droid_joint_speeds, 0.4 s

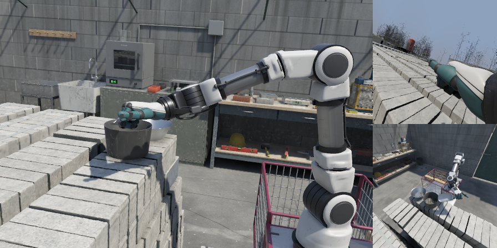R joints 68 7 -12 109 104 35 -99, 526 -679 1247, 56 -34 -76, 39 -70 60, 0, tips 70 93 80, 22 41 62, 6 39 53, -12 41 47. Camera 1179 -399 1481, -95 -17 -26, -20 98 7

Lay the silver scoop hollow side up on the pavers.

[-0.78, 0.29, -0.32, -0.18, 1.70, -0.85, -1.51, 1.00, 0.000, 0.000, 0.000, 0.000, 0.000, 0.000, 0.000, 0.000, 0.000, 0.000, 0.000, 0.000]
